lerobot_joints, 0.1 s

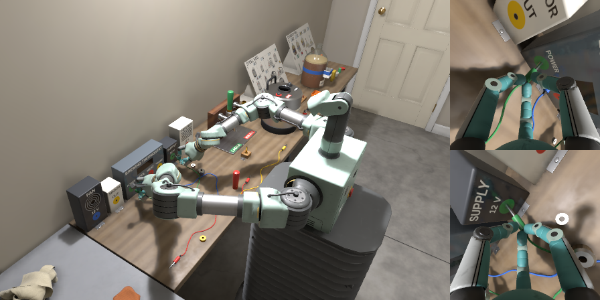R joints 89 18 -111 84 -148 66 64, 681 -71 57, 62 4 -78, -78 -5 -62, 8, tips 0 -21 147, 9 2 146, -6 -3 143. L joints 91 33 -115 90 -151 57 66, 690 198 57, 67 -2 -74, 74 -3 67, 9, tips 0 20 146, 9 -2 144, -9 -2 144. Torso joints 282. Base. Camera -147 964 1105, 40 -70 -59, -85 -53 5
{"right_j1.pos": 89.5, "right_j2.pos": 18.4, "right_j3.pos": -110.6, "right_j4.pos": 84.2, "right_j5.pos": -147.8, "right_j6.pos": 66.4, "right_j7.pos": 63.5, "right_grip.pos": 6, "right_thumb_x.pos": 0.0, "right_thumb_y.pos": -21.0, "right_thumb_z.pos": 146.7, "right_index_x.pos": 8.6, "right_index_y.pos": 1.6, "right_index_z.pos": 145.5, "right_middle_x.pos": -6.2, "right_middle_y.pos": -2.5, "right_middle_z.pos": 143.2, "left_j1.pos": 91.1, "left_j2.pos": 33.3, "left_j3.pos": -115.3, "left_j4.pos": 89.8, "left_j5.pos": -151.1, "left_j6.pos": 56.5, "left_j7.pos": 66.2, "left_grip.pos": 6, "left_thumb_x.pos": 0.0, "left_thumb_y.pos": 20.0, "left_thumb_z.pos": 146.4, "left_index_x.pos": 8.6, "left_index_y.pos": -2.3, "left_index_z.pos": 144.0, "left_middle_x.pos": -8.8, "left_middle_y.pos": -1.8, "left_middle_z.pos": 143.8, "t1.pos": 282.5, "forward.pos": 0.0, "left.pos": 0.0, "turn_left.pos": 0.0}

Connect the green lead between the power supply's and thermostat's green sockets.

{"right_j1.pos": 89.3, "right_j2.pos": 18.1, "right_j3.pos": -110.4, "right_j4.pos": 83.0, "right_j5.pos": -147.0, "right_j6.pos": 65.8, "right_j7.pos": 62.6, "right_grip.pos": 5, "right_thumb_x.pos": 0.0, "right_thumb_y.pos": -20.1, "right_thumb_z.pos": 146.3, "right_index_x.pos": -3.3, "right_index_y.pos": -1.5, "right_index_z.pos": 139.6, "right_middle_x.pos": 7.7, "right_middle_y.pos": -4.6, "right_middle_z.pos": 134.9, "left_j1.pos": 91.1, "left_j2.pos": 33.3, "left_j3.pos": -115.3, "left_j4.pos": 89.7, "left_j5.pos": -151.1, "left_j6.pos": 56.5, "left_j7.pos": 66.2, "left_grip.pos": 0, "left_thumb_x.pos": 0.0, "left_thumb_y.pos": 19.8, "left_thumb_z.pos": 146.3, "left_index_x.pos": -1.5, "left_index_y.pos": -1.4, "left_index_z.pos": 139.3, "left_middle_x.pos": 1.2, "left_middle_y.pos": -0.9, "left_middle_z.pos": 138.9, "t1.pos": 282.5, "forward.pos": -0.1, "left.pos": 0.0, "turn_left.pos": 0.0}
